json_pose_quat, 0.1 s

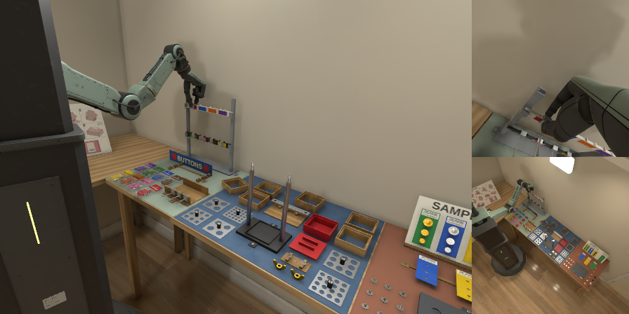R 343 -713 318, 0 2 -100, 12 -99 -2, 3, tips 19 40 149, 22 69 151, 8 54 77, -13 51 68. Base. Camera -827 -32 552, 72 -60 -36, -63 -78 4
{"arm": {"position": [0.343, -0.713, 0.318], "rotation": [0.009, -0.998, -0.061, 0.000], "gripper": 0.003, "thumb": [0.019, 0.040, 0.149], "index": [0.022, 0.069, 0.151], "middle": [0.008, 0.054, 0.077], "ring": [-0.013, 0.051, 0.068]}, "base": [0.000, 0.000, 0.000]}

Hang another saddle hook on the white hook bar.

{"arm": {"position": [0.343, -0.714, 0.317], "thumb": [0.020, 0.040, 0.149], "index": [0.022, 0.070, 0.151], "middle": [0.008, 0.054, 0.076], "ring": [-0.013, 0.050, 0.068]}}
